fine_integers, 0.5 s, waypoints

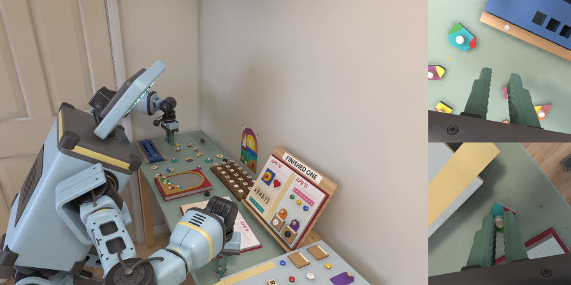R 374 -443 39, 0 0 -100, -86 52 0, 11. L 489 386 83, 0 0 -100, -16 99 0, 21. Base. Camera 63 -1037 769, 39 82 -42, 90 -43 1
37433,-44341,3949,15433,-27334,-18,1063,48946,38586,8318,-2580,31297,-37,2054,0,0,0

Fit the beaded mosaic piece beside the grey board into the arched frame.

37923,-36797,7977,20607,-23595,20,797,48945,38597,8317,-2581,31296,-39,2054,1,-1,1
